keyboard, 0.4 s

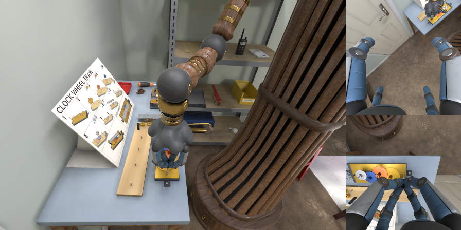R 14 476 362, -1 100 0, -68 0 -73, 8, tips 0 -13 178, 13 -1 179, 0 14 179, -14 0 178. L 317 -7 -9, -51 86 -2, -8 -2 100, 195, tips 0 110 179, 110 0 179, 0 -110 179, -110 0 179. Camera 575, 4 61 79, 100 -6 0

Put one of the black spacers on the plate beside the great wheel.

R> f10 x8
